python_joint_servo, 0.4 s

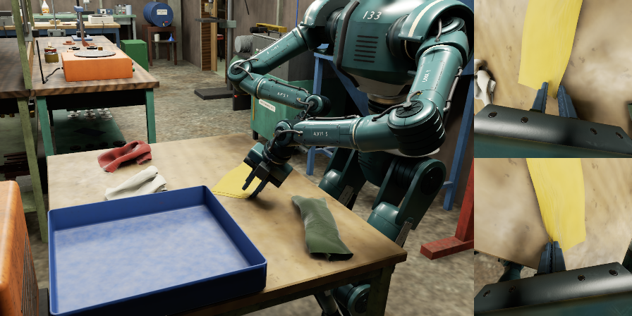R joints 58 22 -113 129 26 -110 65, 274 -106 25, 45 -25 -86, 62 -60 50, 2. L joints 62 38 -95 106 52 -46 -60, 428 38 24, 25 -45 -86, -60 62 -50, 20. Torso joints 434. Base. Camera 873 958 518, -37 -85 -37, -92 40 2
right.servo_j([1.010, 0.382, -1.976, 2.247, 0.458, -1.919, 1.140])
right.gripper.move(0.002)
left.servo_j([1.078, 0.658, -1.661, 1.856, 0.916, -0.796, -1.049])
left.gripper.move(0.020)
torso.move(0.434)
base.move(0.000, 0.000, 0.000)

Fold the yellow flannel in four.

right.servo_j([1.012, 0.380, -1.969, 2.251, 0.463, -1.922, 1.139])
right.gripper.move(0.020)
left.servo_j([1.081, 0.663, -1.660, 1.873, 0.902, -0.808, -1.037])
